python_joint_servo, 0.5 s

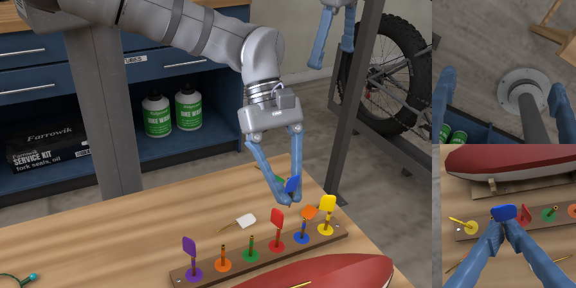R joints 92 -6 -118 61 87 -76 116, 713 52 92, 58 -15 -80, -24 -97 0, 2. L joints 75 63 -66 103 130 -127 92, 506 379 194, 0 0 -100, 15 -99 0, 124. Camera 1018 -319 532, -66 48 -58, 59 81 0
right.servo_j([1.602, -0.109, -2.051, 1.056, 1.518, -1.324, 2.018])
right.gripper.move(0.002)
left.servo_j([1.302, 1.098, -1.144, 1.793, 2.277, -2.222, 1.605])
left.gripper.move(0.124)

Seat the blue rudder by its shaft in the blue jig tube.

right.servo_j([1.557, -0.185, -2.092, 0.939, 1.391, -1.284, 2.044])
right.gripper.move(0.000)
left.servo_j([1.301, 1.098, -1.143, 1.793, 2.277, -2.220, 1.604])
